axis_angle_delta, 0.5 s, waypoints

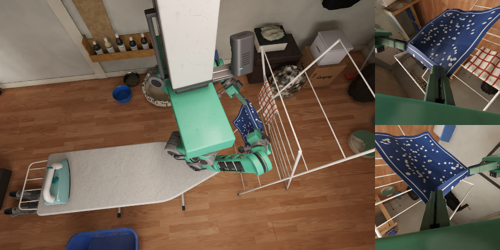R 288 -201 1211, 47 71 -52, -48 70 53, 2. L 288 -50 1210, 47 -71 -52, 48 70 -53, 2. Base. Camera -116 -515 2108, 8 44 -89, 96 -27 -4

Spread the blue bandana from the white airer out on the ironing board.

right position: 0.0 0.0 0.0; rotation: 0.94 -0.23 -0.25 0.1; gripper: 0.0
left position: 0.0 0.1 0.0; rotation: 0.64 0.37 0.68 0.2; gripper: 0.0
base: -1.6 0.3 10.5
